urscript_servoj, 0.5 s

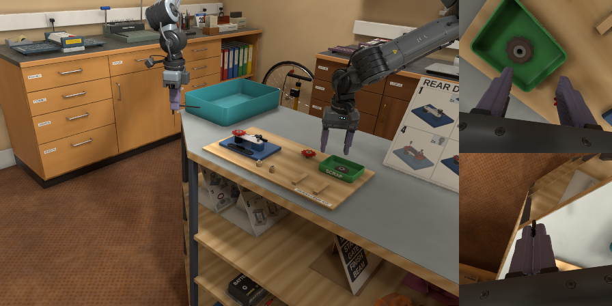R joints 51 31 -77 67 -67 -26 -4, 490 -225 992, 0 0 -100, -85 -52 0, 4. L joints 9 45 -49 96 -59 -48 -42, 296 262 937, 0 0 -100, 53 -85 0, 57. Torso joints 727. Base. Camera 1254 641 1409, -69 -56 -46, -65 76 4
servoj([0.8892, 0.5386, -1.3512, 1.1724, -1.1736, -0.4545, -0.0753]) # right
rq_move(243) # right
servoj([0.1625, 0.7795, -0.8542, 1.6698, -1.0288, -0.8342, -0.7335]) # left
rq_move(101) # left
set_torso([0.727])
set_base([0.000, 0.000, 0.0000])

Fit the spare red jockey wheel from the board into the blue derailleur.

servoj([0.8888, 0.5374, -1.3515, 1.1705, -1.1719, -0.4541, -0.0766]) # right
rq_move(255) # right
servoj([0.0224, 0.5369, -0.6438, 1.6564, -1.1028, -1.0715, 0.0228]) # left
set_base([0.000, 0.000, 0.0001])
